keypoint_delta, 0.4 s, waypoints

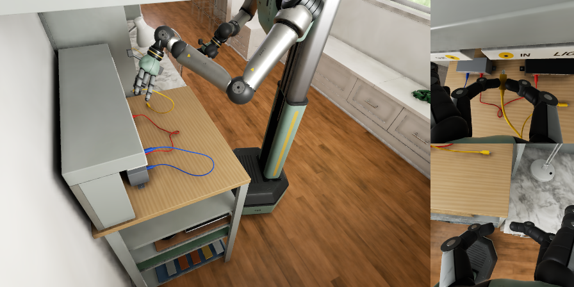R -66 662 1226, -60 75 -27, -54 -14 83, 24, tips 0 -22 129, 23 102 129, 0 20 130, -23 103 129. L -285 557 822, -49 74 -46, -40 28 87, 6, tips 0 14 129, 23 -103 128, 0 -10 131, -23 -100 131. Base. Camera 783, 3 71 70, 100 -5 0

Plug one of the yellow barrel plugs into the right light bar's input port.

R500500500502501496498500503t500500500i500500500m500500500r500500500 L497499500503499496498503507t500481486i500500500m500528476r500500500 B500500500
